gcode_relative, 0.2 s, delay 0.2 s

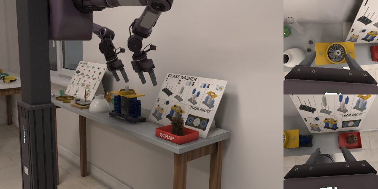R 367 -230 996, 43 0 -90, 1 -100 0, 71. L 434 87 968, 42 -12 -90, -13 -99 7, 98. Base. Camera -641 -1403 1221, 62 76 -18, 77 -63 1

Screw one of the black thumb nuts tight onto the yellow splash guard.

T2 G91 G1 X3.1 Y11.7 Z-3.1 A-1.6 B1.9 C7.6 S89.0
